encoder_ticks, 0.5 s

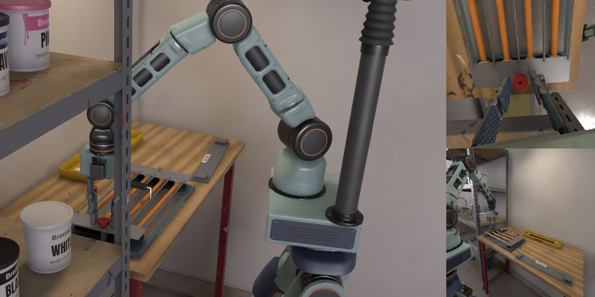R joints -25 33 -10 103 7 45 102, 499 146 64, 0 -1 -100, -100 0 0, 38. Torso joints 386. Base. Camera 124 1335 795, 7 -92 -39, -99 -11 7
1761,2421,1934,3219,2130,2561,3207,38,386,0,0,2048

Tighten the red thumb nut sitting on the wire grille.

1903,2419,2117,3219,1994,2558,2609,38,387,0,0,2048
